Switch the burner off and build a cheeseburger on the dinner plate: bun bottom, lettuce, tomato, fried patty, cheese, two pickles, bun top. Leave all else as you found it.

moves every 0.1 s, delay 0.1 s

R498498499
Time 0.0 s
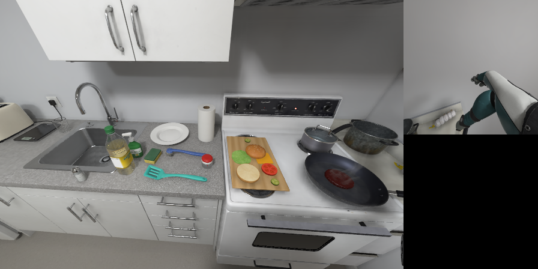C536 R679540319567559545571467438096t515488623i521606624m504606625r487607622l472604602e609586271 E507536

E490500
E465501
E432502
E402504
E385504
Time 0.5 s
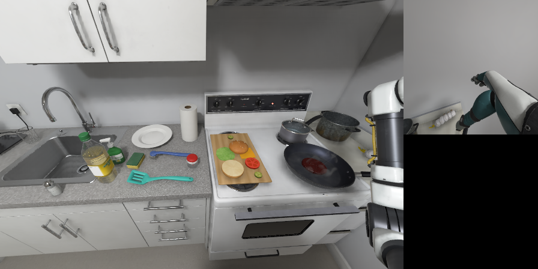C536 R660540349558559556581467451096t515488623i521606624m504606625r487607622l472604602e600586289 E497536

E386504
E406503
E440502
hold
hold
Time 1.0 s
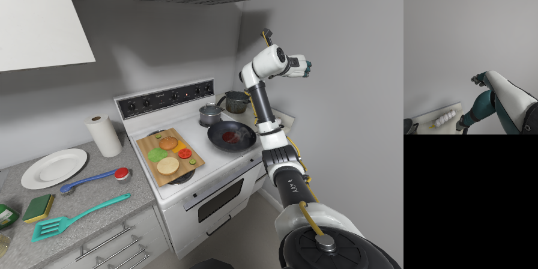C537 R583540412524559577594467497096t515488623i521606624m504606625r487607622l472604602e559586330 E468537

hold
hold
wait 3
Rt515509502i501506498m500502500
Rt545536498i502518491m500514497r499507498l499501499
Rt559566481i504527484m500523494r498516493l497504498
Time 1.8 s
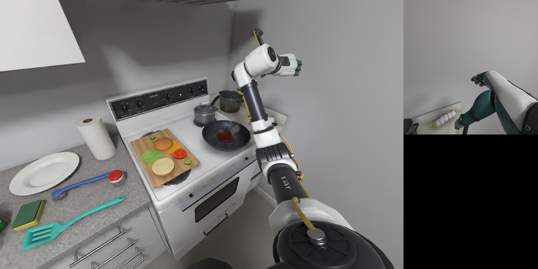C537 R578540414522559578594467499096t524493625i522608623m504608625r487607622l472604602e556586332 E467537

Rt541586461i504530477m500535485r496530482l493511492
Rt501581454i503519483m501529484r497524485l490519483
Rt479553469i502510490m501518487r497520485l492513488
Rt481523486m500509492
Rt490506498i501501499m500497502r499503496
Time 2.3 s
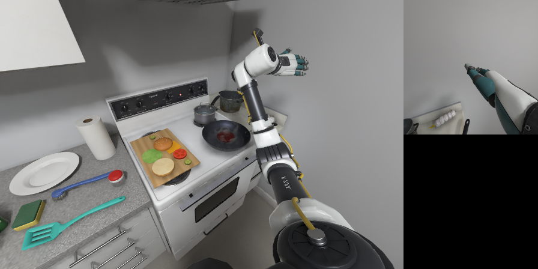C537 R578540414522559578594467499030t563599577i526639603m505648607r483642601l462619590e556586332 E467537

Rt495494509i502491508m500459520r501478515l499495504
Rt490487515i502479515m500407507r505424517l505460516
Rt482481516i503481513m501400460r507399479l514425497
Rt479484509i501482509m501437439r506423444l516427462
Rt486491503i500489505l505460450
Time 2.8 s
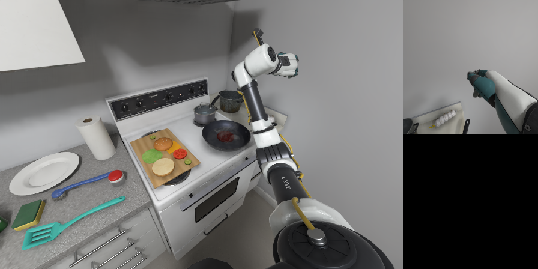C537 R578540414522559578594467499000t544586593i529619617m505545595r489549602l473559600e556586332 E467537

Rt493498499l505492469
Rt498497502m500500495r500500493l504501491
Rt499497501r500501496l501501496
B500499501
Rl500500498 B499496503
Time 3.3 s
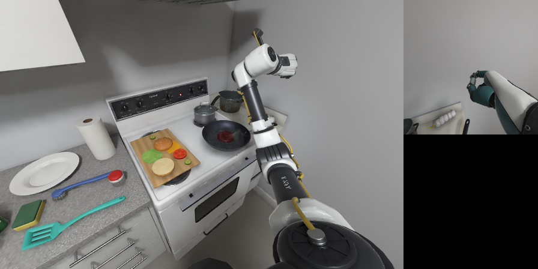C537 R578540414522559578594467499000t533579595i529610621m505540564r490537560l478537556e556586332 E467537

Rl500501499 B498492506
B497489509
B497486511
B497483513
B496480516
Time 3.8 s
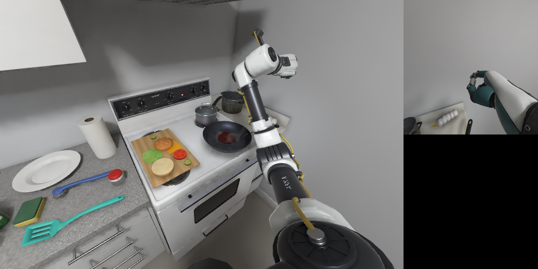C537 R579540414522559578594467499000t533578594i528610621m505540564r490537559l478538554e557586332 E467537

B495477519
B494474521
B494471523
B494469525
B493466527
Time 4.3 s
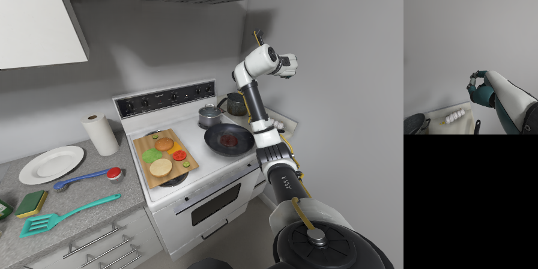C537 R579540414522559578594467499000t533578594i528610621m505540564r490537559l478538554e556586331 E467537

B492465529
B492463530
B492460532
B492458533
B492458534
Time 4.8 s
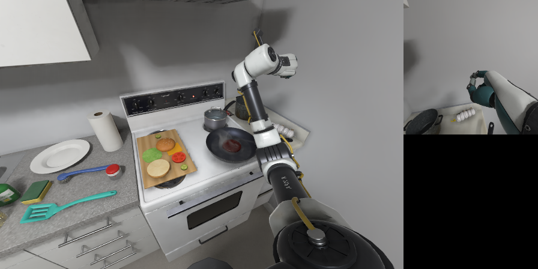C537 R579540414522559578594467499000t533578594i529610621m505540564r490537559l478538554e556586331 E467537

B491456535
B491455536
B491455536
B491454537
B491453538
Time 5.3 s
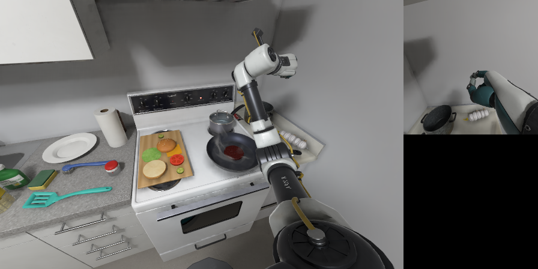C537 R578540414522559578594467499000t533578594i528610621m505540564r490537559l478538554e555586330 E467537

B491454536
B491454536
B491455536
B491456536
B491456536
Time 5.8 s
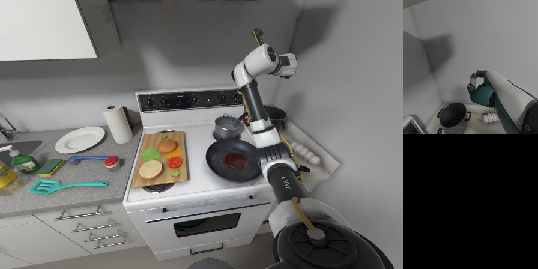C537 R578540414522559578594467499000t533578594i528610621m505540564r490537559l478538554e555586330 E467537

B491457535
B492457534
B492460532
B492461531
B493464529
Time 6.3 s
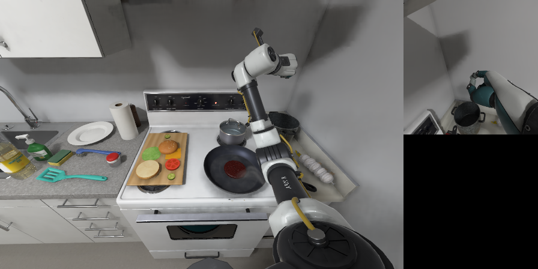C537 R578540414522559578594467499000t533578594i528610621m505540564r490537559l478538554e555586330 E467537

B493465528
B493468526
B494471523
B495473521
B495475520
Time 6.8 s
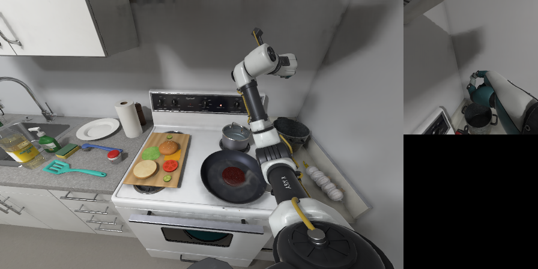C537 R578540413522559578594467499000t533578594i528610621m505540564r490537559l478538554e555586331 E467537

B495478518
B496482515
B496484513
B497487510
B498491507
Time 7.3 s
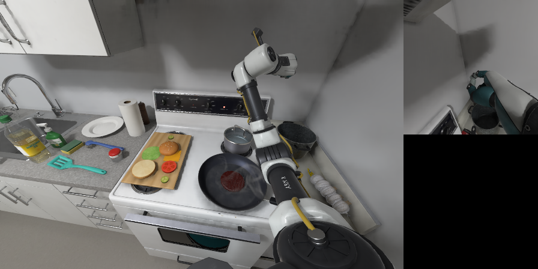C537 R578540413522559578594467499000t533578594i528610621m505540564r490537559l478538554e556586332 E467537

B499495504
hold
hold
hold
hold
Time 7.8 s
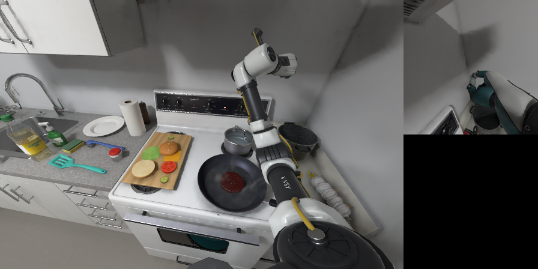C537 R578540413522559578594467499000t533578594i528610621m505540564r490537559l478538554e556586332 E467537

hold
R499505505502498502500
R495513512505495505500
R490523515506494509500
R486530514506494512500
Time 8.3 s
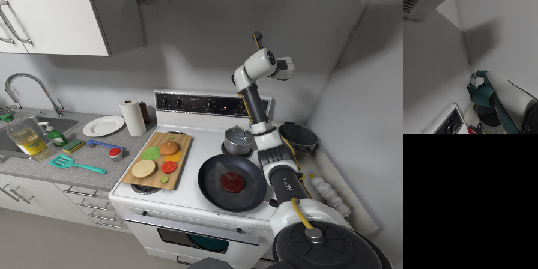C537 R577544417516557581596471501000t533578594i528610621m505540564r490537559l478538554e558587331 E467537

R478533515506494516500
R470534516505494518500
R467535518504495519500
R470534518505495519500
R482535517507495519500
